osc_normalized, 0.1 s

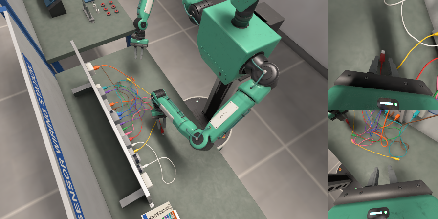R 399 -412 179, 36 45 -82, 78 -62 0, 27. L 478 60 47, 18 54 -82, 95 -31 0, 27. Base. Camera 754 497 1216, -26 -40 -88, -87 49 3

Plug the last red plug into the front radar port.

[0.000, 0.000, 0.000, 0.000, 0.000, 0.000, 0.52, 0.003, 0.017, -0.063, 0.001, 0.003, 0.014, 0.52, 0.000, 0.000, 0.000]
